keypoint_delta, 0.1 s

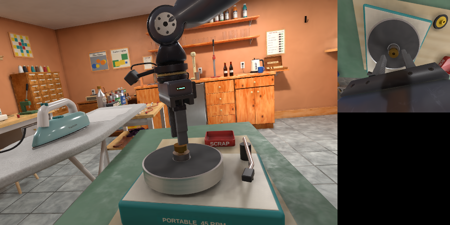R 6 138 421, 0 100 1, -23 0 97, 45. Base. Camera 303, -2 20 98, 99 12 0

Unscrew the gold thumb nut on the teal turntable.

R501517499 B500500500
